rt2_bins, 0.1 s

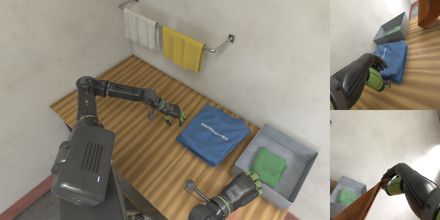R 510 -122 1204, 73 18 -66, 64 16 75, 0, tips 16 44 122, 21 60 125, 4 59 125, -12 54 121, -28 56 109. L 441 332 975, 13 -7 -99, -90 41 -14, 39, tips 15 -20 124, 21 -74 125, 4 -74 125, -12 -74 122, -28 -76 109. Base. Camera 146 -311 1924, 22 61 -76, 94 -35 0

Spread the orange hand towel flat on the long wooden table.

0 127 135 141 129 126 128 255 128 128 128 128 128 128 128 128 128 128 128 128 128 128 128 128 128 128 128 128 128 150 128 128 128 128 128 128 128 128 128 128 128 128 128 128 128 128 128 128
